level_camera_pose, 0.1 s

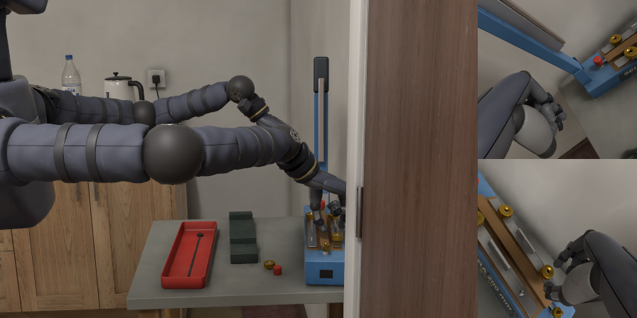R 184 425 1122, 8 100 -1, 94 -7 34, 13, tips 16 29 124, 15 69 125, 6 44 74, -10 40 66, -21 40 60. L 102 374 1429, 0 100 0, -99 0 11, 0, tips 21 -44 80, 18 -47 124, 6 -43 74, -10 -40 66, -23 -38 59. Base. Camera 525, -1 24 97, 100 2 0
R546606530508600499594493534013t500500500i500500500m500500500r500500500l500500500 L525593607500600500401500511000t500500500i500500500m500500500r500500500l500500500 B500500500

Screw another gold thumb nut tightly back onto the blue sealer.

R549605532498600498585502552016t499497500i500499500 Lr501500500
